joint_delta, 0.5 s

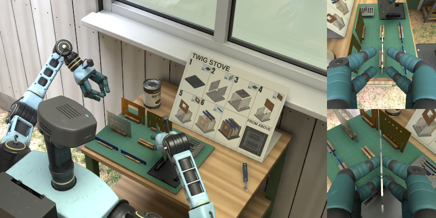R joints 46 28 -42 113 -129 72 -83, 536 -1 117, 50 59 -63, 77 -64 1, 0, tips 19 -6 130, 19 5 131, -19 6 131, -19 -6 130. L joints 64 43 -24 59 -79 108 -164, 558 290 178, 3 -79 -61, -100 -1 -5, 15, tips 19 16 131, 19 -15 131, -19 -15 131, -19 15 131. Torso joints 580. Base. Camera -581 -732 1415, 63 41 -65, 56 -83 2

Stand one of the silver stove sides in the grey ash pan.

R456513486642243681829500t500521487i500468477m500468477r500530479 L499500500501500499499501t500500500i500500500m500500500r500500500 B500500500
